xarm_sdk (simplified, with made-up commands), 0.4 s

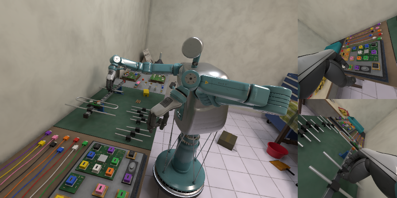R 661 -131 903, 1 0 -100, 23 97 0, 12, tips 15 33 124, 23 61 125, 6 60 125. L 385 471 1016, 0 0 -100, -86 -50 0, 21, tips 15 -22 124, 15 -72 125, 7 -43 74. Base. Camera 490 955 1376, -11 -89 -44, -99 5 14
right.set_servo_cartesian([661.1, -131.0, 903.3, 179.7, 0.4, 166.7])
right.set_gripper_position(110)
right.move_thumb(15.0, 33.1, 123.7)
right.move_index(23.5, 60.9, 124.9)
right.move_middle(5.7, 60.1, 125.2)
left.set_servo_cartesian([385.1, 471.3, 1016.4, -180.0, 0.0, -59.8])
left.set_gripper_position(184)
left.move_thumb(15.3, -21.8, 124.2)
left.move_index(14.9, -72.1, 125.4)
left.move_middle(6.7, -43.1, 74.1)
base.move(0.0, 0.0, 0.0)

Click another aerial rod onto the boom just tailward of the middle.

right.set_servo_cartesian([660.6, -129.6, 888.8, 178.8, 0.8, 168.9])
right.set_gripper_position(3)
right.move_thumb(16.2, 54.1, 115.8)
right.move_index(21.8, 50.9, 121.1)
right.move_middle(5.3, 49.1, 120.1)
left.set_servo_cartesian([385.2, 471.5, 1016.1, -180.0, 0.0, -59.8])
left.set_gripper_position(183)
left.move_thumb(15.5, -22.0, 124.2)
left.move_index(15.0, -72.2, 125.7)
left.move_middle(6.6, -43.2, 73.6)
